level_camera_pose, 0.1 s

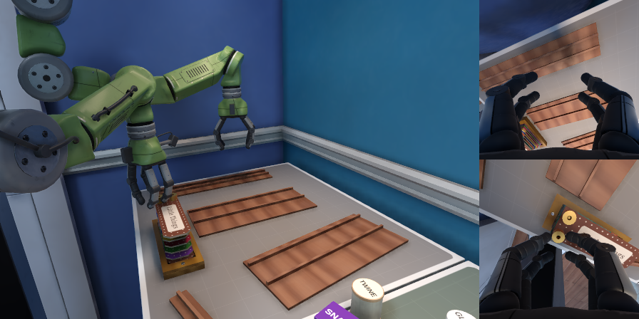R -222 290 625, 0 100 0, 78 0 -63, 22, tips 18 -19 147, 18 19 146, -18 18 146, -18 -18 146. L -28 247 918, 0 100 0, 100 0 -2, 67, tips 18 42 147, 18 -42 146, -18 -42 147, -18 42 147. Base. Camera 386, -2 31 95, 100 5 0
R445572406500600500578500437022t500500500i500500500m500500500r500500500 L493562479500600500600500498067t500500500i500500500m500500500r500500500 B500500500

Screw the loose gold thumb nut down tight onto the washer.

R446573405500600500596500471022i500499500m500501500r500499501 L493562479500600500600500498068r500500499
